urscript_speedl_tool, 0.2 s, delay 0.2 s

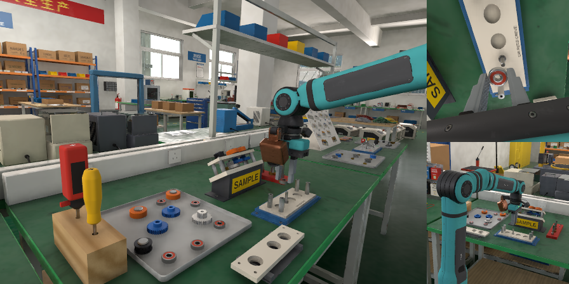R 224 241 730, 0 100 -1, 74 0 -67, 29. Camera 340, 1 19 98, 100 -4 0

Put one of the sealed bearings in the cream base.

speedl(in_tool([0.019, 0.005, 0.037, -0.01, 0.00, 0.00]), a=5)
rq_move(255)
